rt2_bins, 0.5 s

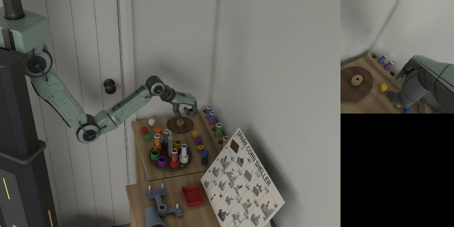R 566 -400 134, 8 -14 -99, 74 -66 15, 22, tips 19 28 149, 20 85 150, 8 52 90, -13 48 79. Base. Camera -1024 -1097 1415, 72 36 -59, 45 -89 1

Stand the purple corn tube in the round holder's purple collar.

0 204 87 120 115 130 188 207 128 128 128 128 128 128 128 128 128 128 128 128 128 128 128
